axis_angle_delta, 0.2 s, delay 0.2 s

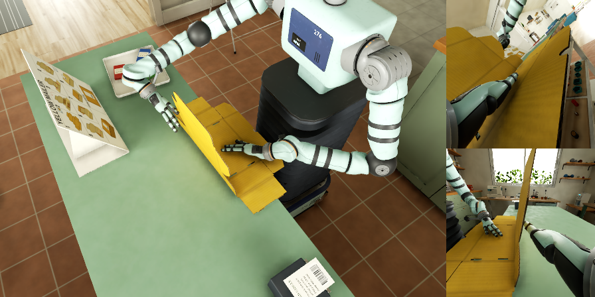R 501 -168 906, -63 25 -73, 34 94 2, 23, tips 47 87 62, 22 118 84, 3 129 86. L 355 60 780, 25 -29 -92, -70 60 -38, 24, tips 47 -87 63, 22 -119 83, 3 -129 86. Base. Camera 746 567 1775, -29 -48 -83, -85 52 -1

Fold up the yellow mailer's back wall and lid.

right position: 0.6 -0.3 -0.2; rotation: -0.55 -0.49 -0.68 1.5; gripper: 2.3; thumb: 0.0 0.0 0.0; index: 0.1 0.2 -0.3; middle: 0.0 -0.1 0.1
left position: -0.1 -0.1 -0.7; rotation: 0.72 0.67 -0.21 2.4; gripper: 1.0; thumb: 0.0 0.0 0.0; index: 0.0 0.1 0.0; middle: 0.3 1.3 1.2
base: 0.0 0.0 0.0
